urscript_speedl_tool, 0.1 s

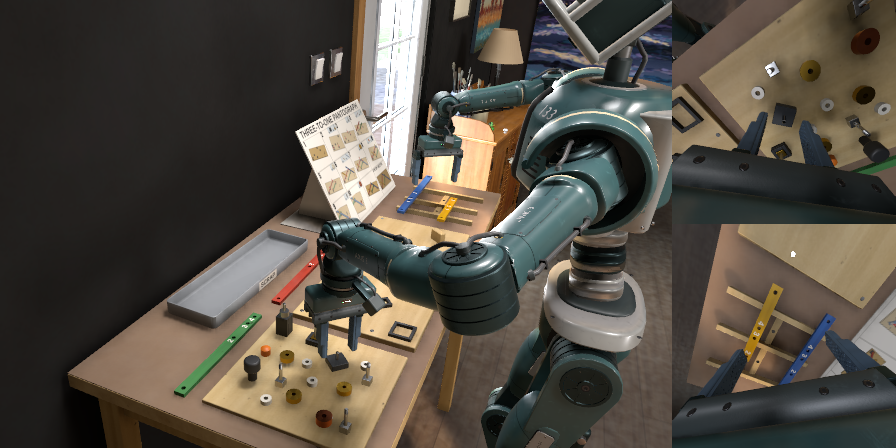R 301 539 1455, -1 100 0, -95 0 -30, 110. L 30 601 775, 0 100 0, -92 0 -39, 45. Base. Camera 642, 2 43 90, 100 -4 0

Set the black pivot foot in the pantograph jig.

speedl(in_tool([0.000, 0.000, 0.000, 0.00, 0.00, 0.00]), a=5) # right
rq_move(0) # right
speedl(in_tool([0.003, 0.001, 0.062, 0.00, 0.00, 0.00]), a=5) # left
rq_move(150) # left
set_base([0.000, 0.000, 0.00])
